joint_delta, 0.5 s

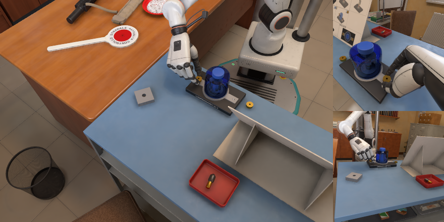R joints 50 12 109 30 78 -92, 502 -223 48, 0 48 -88, 100 5 3, 8, tips 20 46 176, 22 88 179, 9 64 89, -14 60 80, -31 59 72. Torso joints 311. Base. Camera 1239 -5 926, -50 -26 -82, -39 92 -5

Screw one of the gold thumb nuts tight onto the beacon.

R502416602596349625492t505524493i504475491m500500500r500501499l501500500 B500500500
